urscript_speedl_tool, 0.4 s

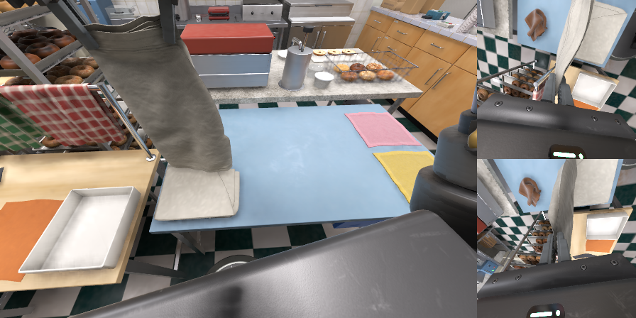R -133 90 381, -29 92 25, 6 28 -96, 6. L -287 98 374, 4 96 28, 6 28 -96, 7. Base. Head -14 52. Camera 1423, 0 78 62, 100 0 0

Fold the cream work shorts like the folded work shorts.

speedl(in_tool([0.011, 0.063, 0.030, -0.03, 0.00, 0.01]), a=5) # right
rq_move(241) # right
speedl(in_tool([0.000, 0.063, 0.031, -0.03, 0.00, 0.00]), a=5) # left
rq_move(238) # left
set_base([0.000, 0.000, 0.000])
set_head([0.00, 0.00])
